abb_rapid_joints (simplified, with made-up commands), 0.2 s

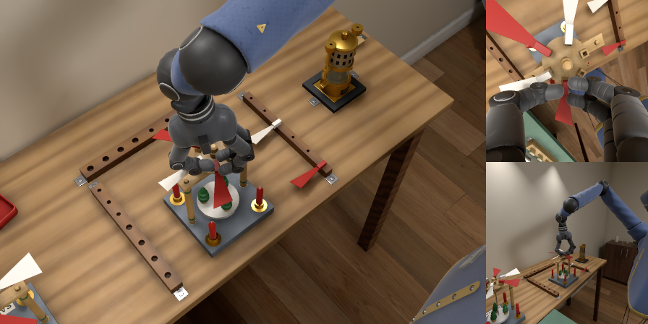R joints 138 5 -116 107 -64 47 -42, 599 94 1076, -9 -13 -99, -65 -75 16, 4, tips 0 -16 159, 15 10 160, -15 10 161. Torso joints 554. Base. Camera 192 506 1972, 35 -42 -84, -76 -64 0
MoveAbsJ [138.4,5.3,-115.6,107.0,-64.4,46.5,-42.3], v10, fine, tool0;
g_MoveTo 3.9;
Set_thumb [0.0,-16.2,158.8];
Set_index [15.2,10.1,160.1];
Set_middle [-15.2,10.4,161.2];
Set_torso [553.9];
Set_base [0.0,0.0,0.0];

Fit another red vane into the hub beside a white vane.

g_MoveTo 11.6;
Set_thumb [0.0,-20.8,158.8];
Set_index [15.2,14.7,160.2];
Set_middle [-15.2,14.9,161.2];
